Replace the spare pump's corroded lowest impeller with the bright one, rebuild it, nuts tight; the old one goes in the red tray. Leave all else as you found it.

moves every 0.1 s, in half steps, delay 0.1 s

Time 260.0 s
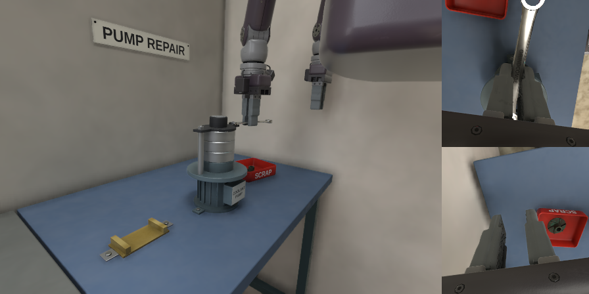C513 R578512440500600499440499420026e583387422 L520523412499600500559501419012e527410371

L517498465499564498500
L513498463499564498500
L511498466497556499500
L505498469497546499500
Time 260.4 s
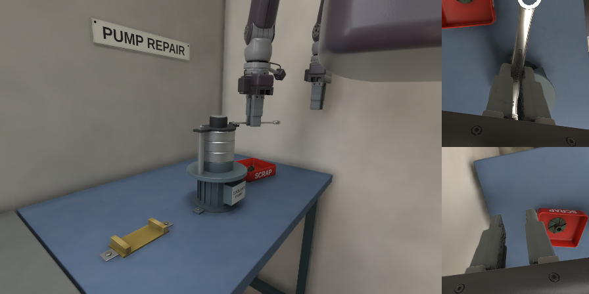C513 R578512440500600499440499420026e583387422 L522523409499600501534501406013e528407369

L503498473497538499500
L501498478497528499500
hold
L500498484
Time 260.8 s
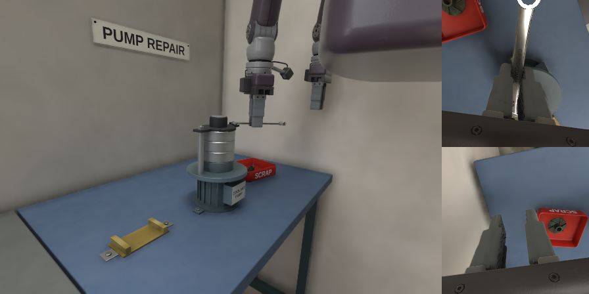C513 R578512440500600499440499420026e583387421 L523523406500600502518502402013e528406368

hold
L500498484496518500500
L501498478496528500500
L500498472496540500500
L498498469496544500500
